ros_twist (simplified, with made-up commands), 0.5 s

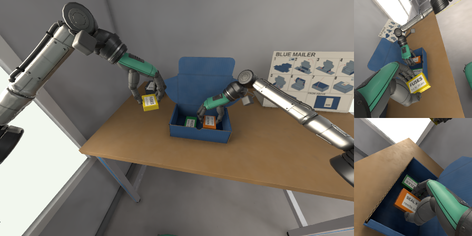R 577 -48 53, -1 0 -100, 0 100 0, 49, tips 15 14 124, 20 78 125, 4 78 125, -12 78 122, -27 74 109. L 462 167 223, -1 0 -100, -44 90 1, 40, tips 15 -18 124, 21 -73 126, 4 -73 125, -12 -73 121, -28 -69 110. Base. Camera 155 16 420, 75 15 -65, 18 -98 -3

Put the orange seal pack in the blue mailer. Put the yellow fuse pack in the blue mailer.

right_twist: {linear: {x: 0.000, y: 0.000, z: -0.050}, angular: {x: 0.00, y: 0.00, z: 0.00}}
right_gripper: {position: 0.035}
right_thumb: {thumb_x: 0.000, thumb_y: 0.000, thumb_z: 0.000}
right_index: {index_x: 0.000, index_y: 0.000, index_z: 0.000}
right_middle: {middle_x: 0.000, middle_y: 0.000, middle_z: 0.000}
right_ring: {ring_x: 0.000, ring_y: 0.000, ring_z: 0.000}
right_little: {little_x: 0.000, little_y: 0.000, little_z: 0.000}
left_twist: {linear: {x: 0.000, y: 0.000, z: 0.000}, angular: {x: 0.00, y: 0.00, z: 0.00}}
left_gripper: {position: 0.025}
left_thumb: {thumb_x: 0.000, thumb_y: 0.000, thumb_z: 0.000}
left_index: {index_x: 0.000, index_y: 0.000, index_z: 0.000}
left_middle: {middle_x: 0.000, middle_y: 0.000, middle_z: 0.000}
left_ring: {ring_x: 0.000, ring_y: 0.000, ring_z: 0.000}
left_little: {little_x: 0.000, little_y: 0.000, little_z: 0.000}
cmd_vel: {linear: {x: 0.000, y: 0.000}, angular: {z: 0.000}}
